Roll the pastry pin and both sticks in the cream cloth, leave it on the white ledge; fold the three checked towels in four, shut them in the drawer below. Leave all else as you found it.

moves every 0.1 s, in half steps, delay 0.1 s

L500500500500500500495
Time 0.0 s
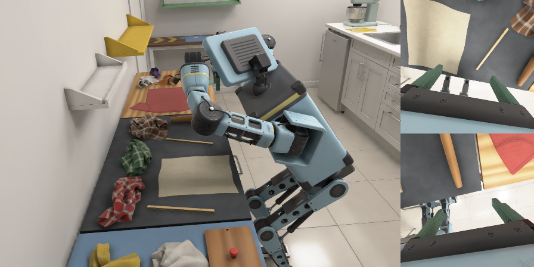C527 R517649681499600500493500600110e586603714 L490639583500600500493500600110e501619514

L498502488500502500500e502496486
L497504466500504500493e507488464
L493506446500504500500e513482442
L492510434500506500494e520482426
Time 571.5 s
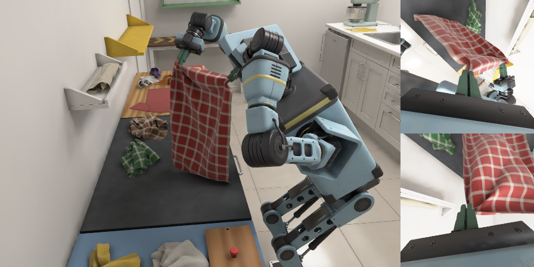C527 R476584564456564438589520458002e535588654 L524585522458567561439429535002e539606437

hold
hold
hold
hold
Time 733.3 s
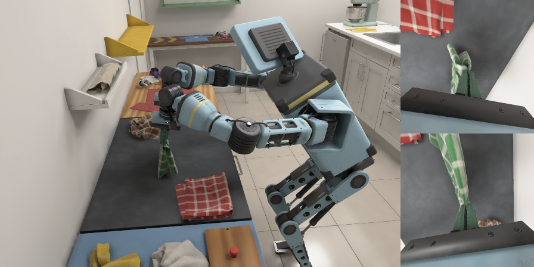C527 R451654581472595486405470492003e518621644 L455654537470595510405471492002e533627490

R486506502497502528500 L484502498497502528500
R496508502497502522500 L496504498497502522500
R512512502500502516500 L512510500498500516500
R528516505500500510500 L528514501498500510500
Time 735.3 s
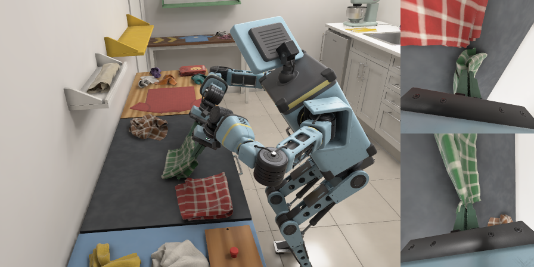C527 R485674583449585484415448494003e518631668 L488674539448585508415448494002e551641465

R532526503e500508504 L532526503
R530526503500500498500e500506502 L532526503500500498500
R528522503e500510502 L532526503500500498500
R528522503500500498500e500512500 L530524501500500498500
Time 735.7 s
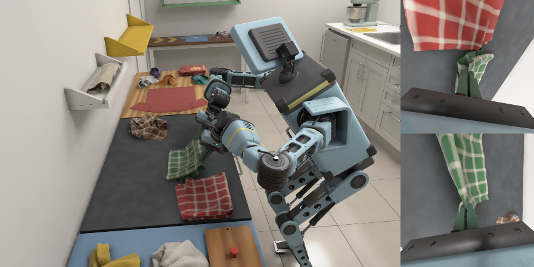C527 R492679584451586484414449494003e518633669 L495679540449585509414449493002e553644463

R528524503e500510502 L528522501500500498500
R528522503500500498500 L526520503500500498500
R526520503 L528522503
R526520503500500498500 L528522501500500498500
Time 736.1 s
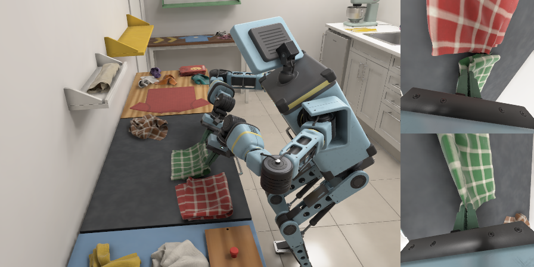C527 R498684584452586484413451494003e518635669 L502684540450586509413450493002e555646462

R526520503 L526520501500500496500
R524520503500500498500 L526520503
R522518503 L524518503500500498500e506502496
R520516500500500498500 L520516500
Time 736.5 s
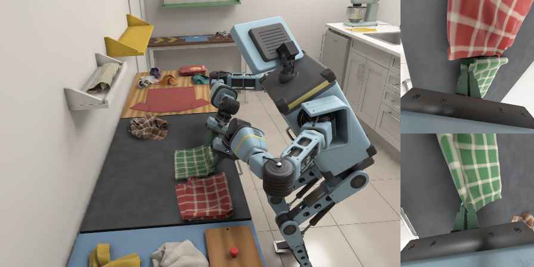C527 R503689585453587484412452494003e518638669 L508689541452587509412452493002e556648461

R516512500 L516512500500500498500
R510510500 L512508500
L506504500
hold
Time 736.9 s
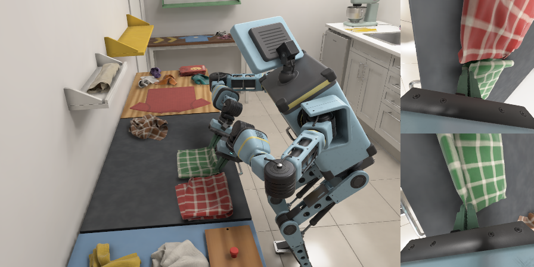C527 R506691585454587484412453494003e518639669 L511691541453588509412453493002e557648461

hold
R500500502
R500500502500500500510 L500500500500500500510
R502500500500500500505 L500500500500500500506
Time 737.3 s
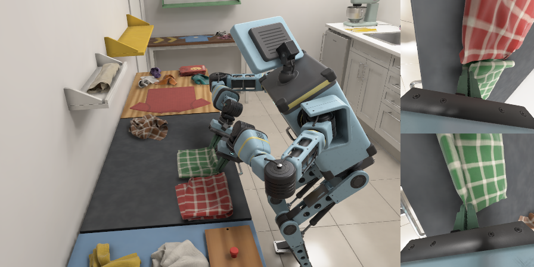C527 R506691585454587484412453494010e518639669 L511692541453588509412453493010e557648461

hold
hold
R500498500500500500508 L500498500500500500508
R502498500 L502498500
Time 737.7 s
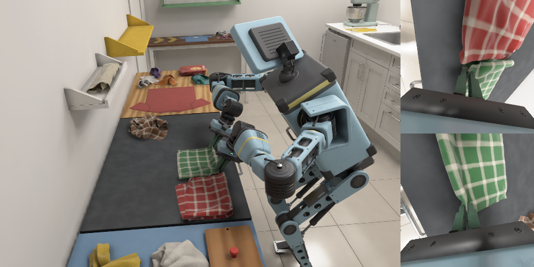C527 R507691585454587484412453494015e518639669 L511691541453588509412453493014e557648461

R502498500500500498503 L504498500500500498505
R506498500502500496500 L506498500500500496500
R508496500502500492504 L506496502500500494503
R508494500500500490500 L508494502500500492500
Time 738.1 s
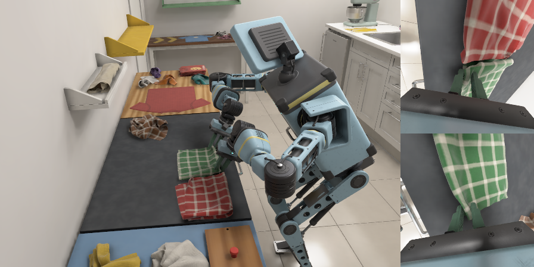C527 R508691585457589485411456494022e518639668 L512691541455589509411455493022e557648461

R508490502500500490500 L510490500500500490500
R508480502500500486500 L508478500502500484500
R508466500502500480504 L506466500502500480504
R508456500503500476500 L506458500501500478500
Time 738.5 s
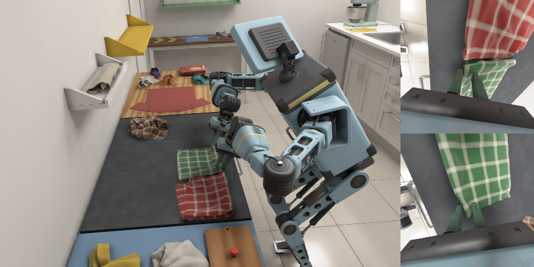C527 R510686585467593486406466493026e518637669 L514686541465593510406466493026e555645462

R508450500501500476500 L506450500501500476500
R502450500501500478500e500474496 L502450500503500476500
R498454500503500478500e500474494 L498454500503500478500e484470514
R496460498503500476500e500480494 L494460500503500478500
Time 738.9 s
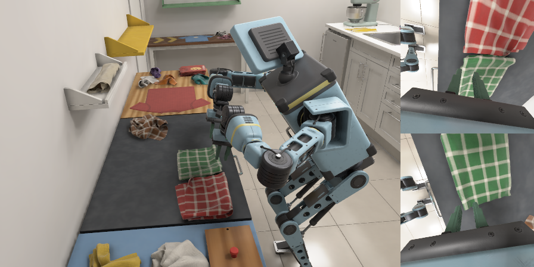C527 R510675585484598487402483493026e518631668 L514675541482598511402483493026e552639464

R496470500501500478503e500488494 L494468500503500478503
R496484500500500488500e498500492 L496484500
Re498504494 L498498500500500496500
L500500500
